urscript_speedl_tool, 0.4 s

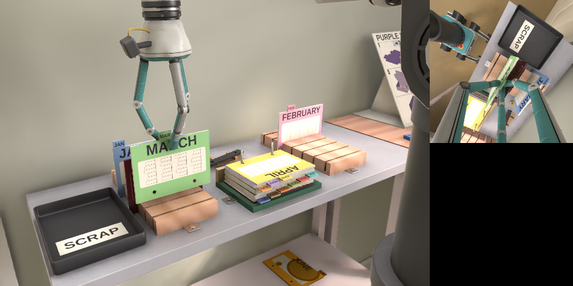R -82 224 606, 0 100 0, -52 0 85, 0, tips 0 -8 198, 4 3 199, -4 3 199. Base. Camera 1144, -1 35 94, 100 2 0

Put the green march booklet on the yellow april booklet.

speedl(in_tool([-0.007, 0.008, -0.188, 0.01, 0.15, 0.16]), a=5)
rq_move(225)
set_thumb([0.000, 0.000, 0.000])
set_index([0.000, 0.000, 0.000])
set_middle([0.000, 0.000, 0.000])
set_base([0.000, 0.000, 0.000])
